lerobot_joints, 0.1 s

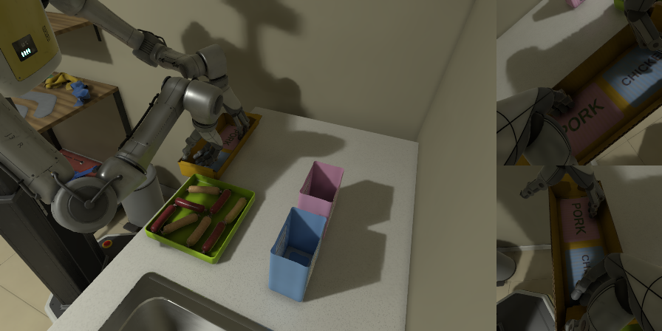R joints 29 22 -43 111 51 -100 42, 456 -45 58, -64 -1 -77, 68 46 -57, 28, tips 15 28 134, 25 73 135, 6 73 135, -11 77 132. L joints 30 34 -48 109 38 -86 29, 544 153 36, -32 19 -93, -80 46 37, 104, tips 6 29 125, 25 -130 124, 7 -130 123, -11 -131 120. Torso joints 916. Base. Camera 575 -757 607, 5 77 -64, 100 -8 -1
{"right_j1.pos": 28.8, "right_j2.pos": 22.2, "right_j3.pos": -43.2, "right_j4.pos": 110.6, "right_j5.pos": 51.3, "right_j6.pos": -100.3, "right_j7.pos": 42.2, "right_grip.pos": 27, "right_thumb_x.pos": 14.9, "right_thumb_y.pos": 28.4, "right_thumb_z.pos": 134.1, "right_index_x.pos": 25.0, "right_index_y.pos": 72.9, "right_index_z.pos": 135.4, "right_middle_x.pos": 6.5, "right_middle_y.pos": 73.1, "right_middle_z.pos": 135.4, "right_ring_x.pos": -11.3, "right_ring_y.pos": 77.2, "right_ring_z.pos": 132.3, "left_j1.pos": 30.1, "left_j2.pos": 34.1, "left_j3.pos": -47.6, "left_j4.pos": 108.7, "left_j5.pos": 37.8, "left_j6.pos": -86.4, "left_j7.pos": 28.9, "left_grip.pos": 100, "left_thumb_x.pos": 6.5, "left_thumb_y.pos": 28.6, "left_thumb_z.pos": 124.7, "left_index_x.pos": 24.9, "left_index_y.pos": -130.1, "left_index_z.pos": 123.5, "left_middle_x.pos": 6.7, "left_middle_y.pos": -129.8, "left_middle_z.pos": 122.9, "left_ring_x.pos": -11.0, "left_ring_y.pos": -130.6, "left_ring_z.pos": 119.7, "t1.pos": 915.9, "forward.pos": 0.0, "left.pos": 0.0, "turn_left.pos": 0.0}

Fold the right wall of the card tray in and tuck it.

{"right_j1.pos": 29.2, "right_j2.pos": 24.3, "right_j3.pos": -44.4, "right_j4.pos": 112.1, "right_j5.pos": 53.1, "right_j6.pos": -98.0, "right_j7.pos": 34.0, "right_grip.pos": 32, "right_thumb_x.pos": 14.4, "right_thumb_y.pos": 25.0, "right_thumb_z.pos": 134.1, "right_index_x.pos": 25.0, "right_index_y.pos": 76.0, "right_index_z.pos": 135.5, "right_middle_x.pos": 6.5, "right_middle_y.pos": 76.2, "right_middle_z.pos": 135.4, "right_ring_x.pos": -12.3, "right_ring_y.pos": 80.8, "right_ring_z.pos": 132.2, "left_j1.pos": 31.0, "left_j2.pos": 33.4, "left_j3.pos": -48.4, "left_j4.pos": 106.3, "left_j5.pos": 40.4, "left_j6.pos": -88.6, "left_j7.pos": 28.4, "left_grip.pos": 100, "left_thumb_x.pos": 6.4, "left_thumb_y.pos": 28.9, "left_thumb_z.pos": 124.6, "left_index_x.pos": 25.6, "left_index_y.pos": -127.9, "left_index_z.pos": 124.7, "left_middle_x.pos": 7.5, "left_middle_y.pos": -122.3, "left_middle_z.pos": 128.9, "left_ring_x.pos": -10.9, "left_ring_y.pos": -130.6, "left_ring_z.pos": 119.7, "t1.pos": 915.1, "forward.pos": 0.1, "left.pos": -0.1, "turn_left.pos": 0.0}
